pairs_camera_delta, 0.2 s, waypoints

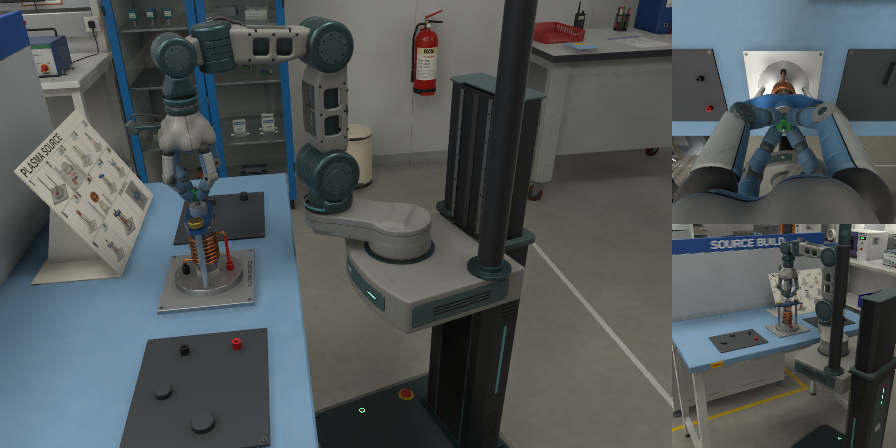R -278 -67 1102, 3 88 47, 61 -39 69, 15, tips 0 -17 157, 17 0 157, 0 17 157, -17 0 156. Base. Camera 1552, -3 -88 -47

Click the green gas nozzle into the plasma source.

position x=+1 y=+18 z=+9 rotation rx=+0.2 ry=-0.4 rz=-0.6 grip=-15 thumb thumb_x=+0 thumb_y=+14 thumb_z=-7 index index_x=-21 index_y=+1 index_z=-12 middle middle_x=+0 middle_y=-23 middle_z=-13 ring ring_x=+21 ring_y=+0 ring_z=-12 | base forward=+0 left=+0 turn_left=-0.1
